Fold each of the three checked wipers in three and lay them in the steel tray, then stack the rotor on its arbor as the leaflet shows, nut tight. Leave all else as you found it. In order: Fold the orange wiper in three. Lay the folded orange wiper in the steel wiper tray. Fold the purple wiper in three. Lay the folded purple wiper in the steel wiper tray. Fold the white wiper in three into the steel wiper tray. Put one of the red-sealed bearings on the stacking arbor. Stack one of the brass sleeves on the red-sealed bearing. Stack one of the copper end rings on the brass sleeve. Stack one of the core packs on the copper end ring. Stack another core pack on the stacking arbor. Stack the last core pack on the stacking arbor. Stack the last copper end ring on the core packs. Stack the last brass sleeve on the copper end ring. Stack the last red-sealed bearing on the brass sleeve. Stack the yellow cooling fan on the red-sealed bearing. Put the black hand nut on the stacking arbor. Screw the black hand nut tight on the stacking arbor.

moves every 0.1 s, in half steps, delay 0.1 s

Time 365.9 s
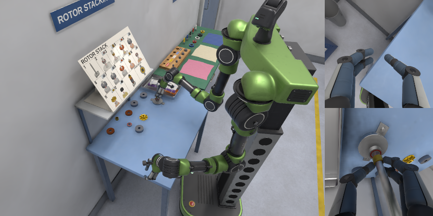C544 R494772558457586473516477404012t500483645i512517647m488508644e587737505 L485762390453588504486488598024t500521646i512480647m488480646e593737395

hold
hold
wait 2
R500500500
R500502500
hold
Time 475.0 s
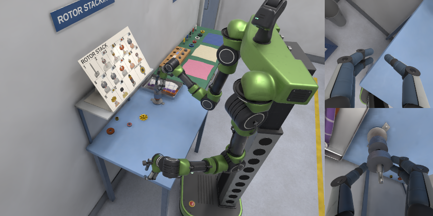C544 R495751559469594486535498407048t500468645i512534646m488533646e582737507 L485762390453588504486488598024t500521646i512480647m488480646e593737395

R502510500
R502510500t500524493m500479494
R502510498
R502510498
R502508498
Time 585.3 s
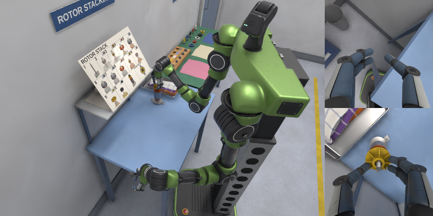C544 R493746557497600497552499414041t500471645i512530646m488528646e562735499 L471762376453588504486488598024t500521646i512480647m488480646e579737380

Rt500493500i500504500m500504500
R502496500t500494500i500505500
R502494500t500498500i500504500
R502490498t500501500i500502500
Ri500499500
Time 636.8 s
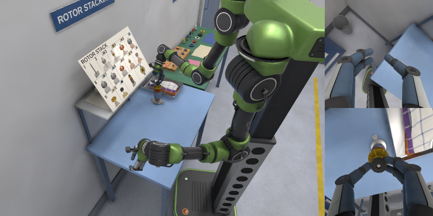C544 R495741558501600500565499576028t500475645i512521647m488521647e561685506 L471713376453588504486488598024t500521646i512480647m488480646e579688380

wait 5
R502498498500510500500
R502498498500534500500
R502498498502558502500
R502498498502574502500
R502498498502580502500
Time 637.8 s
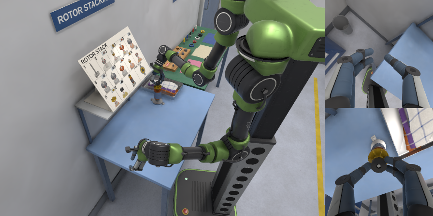C544 R495741558501600500578499562028t500475645i512521647m488521647e563686504 L471713376453588504486488598024t500521646i512480647m488480646e579688380

R502498498502582502500m500495499
R502498498502582502500t500507499i500496499
R502500498502582502500t500508498m500494498
R502500498502584502500
R502498498502574502500
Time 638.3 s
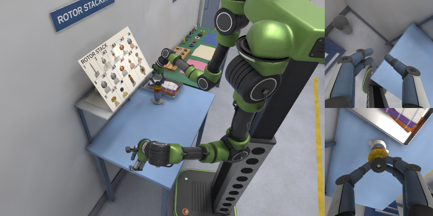C544 R495741558501600500600499510028t500476645i512520647m488520647e569688497 L471713376453588504486488598024t500521646i512480647m488480646e579688380

R502498498502550502500
hold
hold
hold
Rt500505499i500497499m500495499
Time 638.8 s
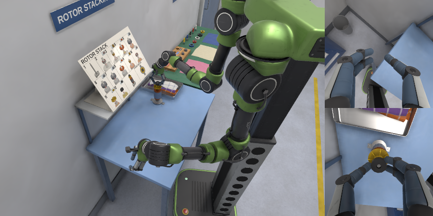C544 R495741558500600500598500482028t500476645i512520647m488520647e572688493 L471713376453588504486488598024t500521646i512480647m488480646e579688380

Ri500498499m500496499
Rt500502500i500499500m500498500
Rt500499500i500501500m500501500
Rt500498500i500502500m500502500
Rt500497500i500503500m500503500
Rt500496500i500504500m500504500
Rt500497500i500505500m500505500
Rt500499500
hold
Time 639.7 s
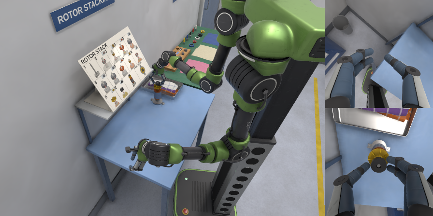C544 R495741558500600500598500482038t500470646i512526647m488526647e572688493 L471713376453588504486488598024t500521646i512480647m488480646e579688380

hold
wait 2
R502498498500490500500
R502498498500466500500
R502498500498444500500
R500500500498428500500
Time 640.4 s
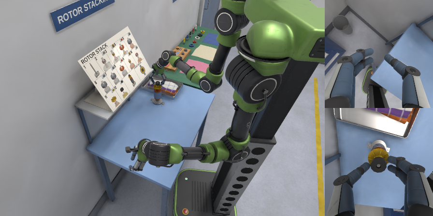C544 R495740558500600501600500492040t500471646i512527647m488527647e572688493 L471713376453588504486488598024t500521646i512480647m488480646e579688380

R500500500498420500500
R500498500498418500500
R500498500498416500500
R500496498498416500500
R500496500498416500500
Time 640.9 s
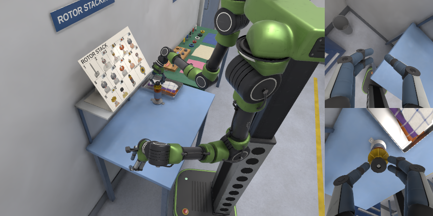C544 R495741558501600500589499546040t500471646i512527647m488527647e567687500 L471713376453588504486488598024t500521646i512480647m488480646e579688380

R502498498498426500500
R502498498498450502500
hold
hold
hold
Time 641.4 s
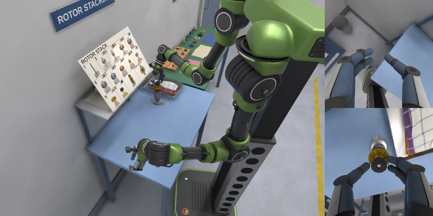C544 R495741558500600499565500576040t500471646i512527647m488527647e562685506 L471713376453588504486488598024t500521646i512480647m488480646e579688380

hold
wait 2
Rt500506500i500495500m500494500
hold
Rt500506500i500495500m500494500
Rt500501500i500495500m500494500
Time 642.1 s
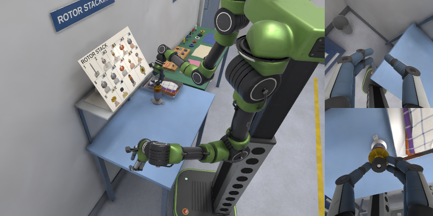C544 R495741558500600499564500577031t500475646i512524647m488523647e562685506 L471713376453588504486488598024t500521646i512480647m488480646e579688380

Ri500495500m500494500
Rt500503499i500499500m500498499
Rt500507498i500497499m500496498
Rt500510497i500496498m500494497
Rm500494498
hold
Rt500508498
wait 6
R502498500500510500500
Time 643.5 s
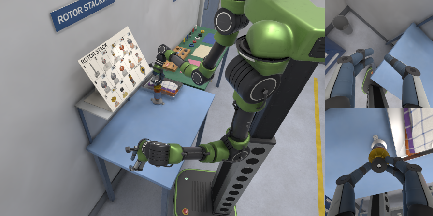C544 R495741558501600499564500577028t500476645i512521646m488521647e562685506 L471713376453588504486488598024t500521646i512480647m488480646e579688380

R502498500502534500500
R502498500502558500500
R502498498502574500500
R502498498502580500500
R502498498502582502500
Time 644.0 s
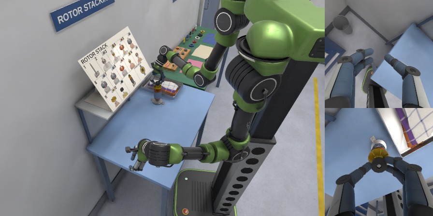C544 R494741558501600500585499553028t500476646i512521646m488521647e564686503 L471713375453588504486488598024t500521646i512480647m488480646e579688380

R502498498502582502500
R502498498502584502500
R502498498502584502500
R502498498502574502500
R502498498502550502500
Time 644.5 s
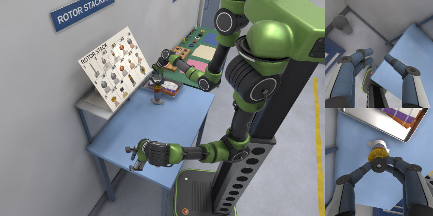C544 R494741558500600500600500498028t500476646i512521646m488521647e570688495 L471713376453588504486488598024t500521646i512480647m488480646e579688380

hold
hold
R502498498500502500500
hold
R502498498500500500500t500507498m500495499
Rt500503500i500498500m500498500
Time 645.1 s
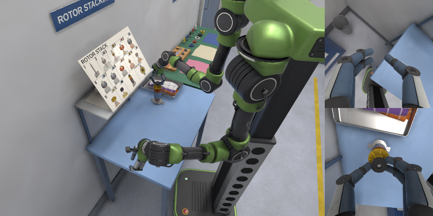C544 R494741558500600500598500482029t500475646i512522647m488522647e572688493 L471713376453588504486488598024t500521646i512480647m488480646e579688380

Rt500499500i500501500m500501500
Rt500498500i500502500m500502500
Rt500497500i500503500m500503500
Rt500496500i500504500m500504500
Rm500504500
Ri500503500m500504500
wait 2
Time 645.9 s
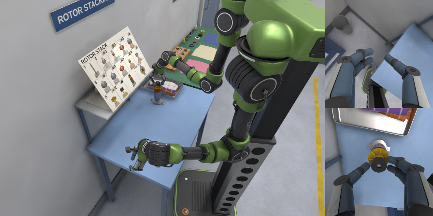C544 R494741558500600500598500482039t500471646i512527647m488527647e572688493 L471713376453588504486488598024t500521646i512480647m488480646e579688380

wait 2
R502498500500490500500
R502498500500466500500
R502498500500444500500
R502500500500428500500
R500500500498420500500
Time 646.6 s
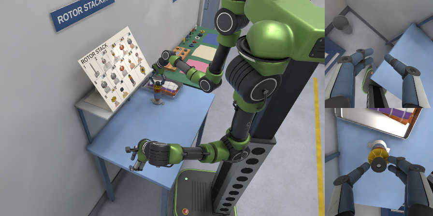C544 R495741558500600500600500496040t500471646i512527647m488528647e571688494 L471713375453588504486488598024t500521646i512480647m488480646e579688380

R500498500498418500500
R502498500498416500500
R502498498498416500500
R500496500498416500500
R502498498498426500500
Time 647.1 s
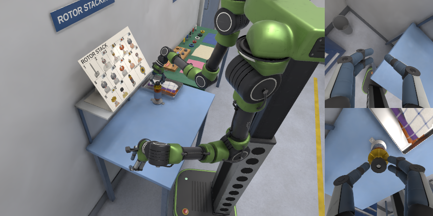C544 R495741558500600500586500551040t500471646i512527647m488528647e566687501 L471713376453588504486488598024t500521646i512480647m488480646e579688380

R502496498498450500500
R502498498
hold
hold
hold
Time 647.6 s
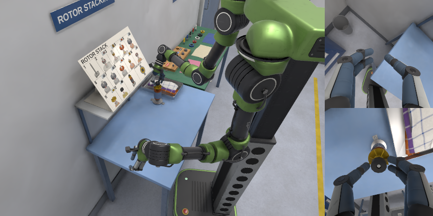C544 R495741558501600499565500576040t500471646i512527647m488528647e562685506 L471713376453588504486488598024t500521646i512480647m488480646e579688380

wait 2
Rt500506500i500495500m500494500
hold
Rt500506500i500495500m500494500
Rt500501499i500495500m500494499
Ri500495500m500494499
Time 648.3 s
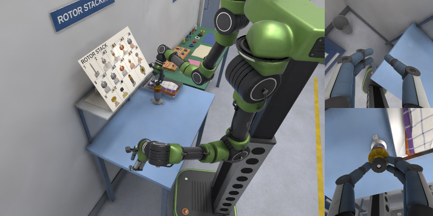C544 R495741558501600499565500576031t500475646i512523647m488523647e561685506 L471713376453588504486488598024t500521646i512480647m488480646e579688380

Rt500503499i500499499m500498499
Rt500507499i500498499m500497499
Rt500510498i500496498m500495498
hold
hold
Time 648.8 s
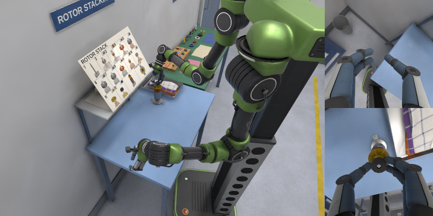C544 R495741558501600499565500576028t500476646i512521646m488521647e561685506 L471713376453588504486488598024t500521646i512480647m488480646e579688380

hold
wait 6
R502498500500510502500
R502498500500534502500
R502498498500558500500
R502498498502574500500
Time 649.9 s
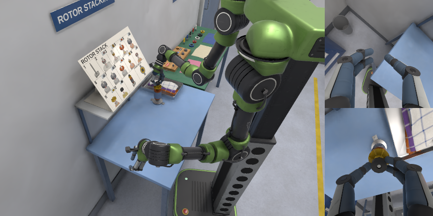C544 R494741558500600499572500570028t500476646i512521646m488521647e562685505 L471713376453588504486488598024t500521646i512480647m488480646e579688380

R502498498502580500500
R502498498502582502500
R502498498502582502500
R502498498502584502500
R502498498502584502500
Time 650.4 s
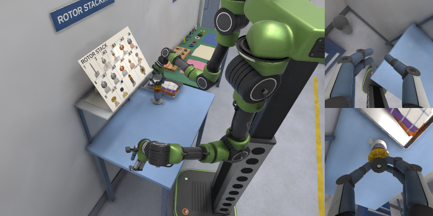C544 R494741558500600500598500521028t500476646i512521646m488521647e568687498 L471713376453588504486488598024t500521646i512480647m488480646e579688380

R502498498502574502500
R502498498502548502500
hold
R502498498502510500500
hold
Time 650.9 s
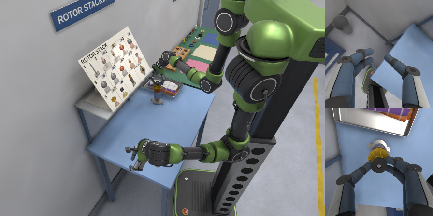C544 R494741558499600500599501483028t500476646i512521646m488521646e572688493 L471713376453588504486488598024t500521646i512480647m488480646e579688380

hold
R502498498500500500500
Rt500506498i500496499m500495499
Rt500503500i500498500m500498500
Rt500499500i500501500m500501500
Rt500498500i500502500m500502500
Rt500497500i500503500m500503500
Rt500496500i500504500m500504500
Rm500504500
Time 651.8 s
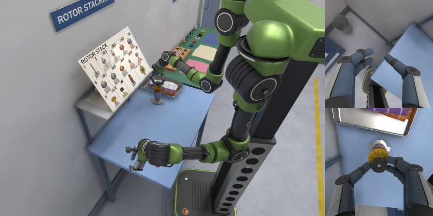C544 R494741558499600500598501482033t500473646i512524646m488524647e572688492 L471713376453588504486488598024t500521646i512480647m488480646e579688380

Ri500503500m500503500
Rm500502500
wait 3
R502498500500490500500
R502498500500468500500
R502498500500444500500
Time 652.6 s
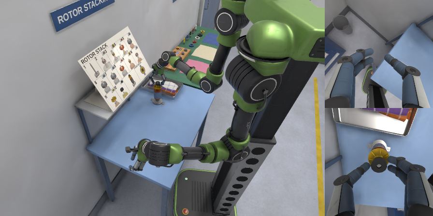C544 R494741558499600500599501483040t500471646i512527646m488527647e572688493 L471713376453588504486488598024t500521646i512480647m488480646e579688380

R502500500500428500500
R502500500498420500500
R500498500498416500500
R500498500498416500500
R500498498498416500500
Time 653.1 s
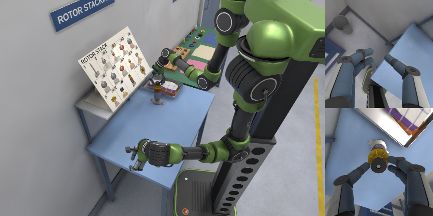C544 R495741558500600500596500529040t500471646i512527646m488527647e568688498 L471713376453588504486488598024t500521646i512480647m488480646e579688380

R502496500498418500500
R502498500498428500500
R502496500498450502500
R502498498
hold
